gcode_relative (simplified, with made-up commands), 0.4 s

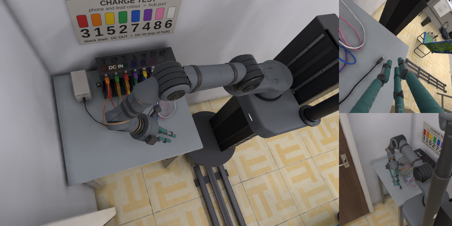R 448 58 66, -69 18 -70, -68 18 71, 22. Base. Camera 678 267 960, -27 -32 -91, -94 30 17

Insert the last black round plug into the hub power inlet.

G91 G1 X-0.4 Y-31.2 Z-30.8 A-0.2 B-0.3 C-0.5 S22.3
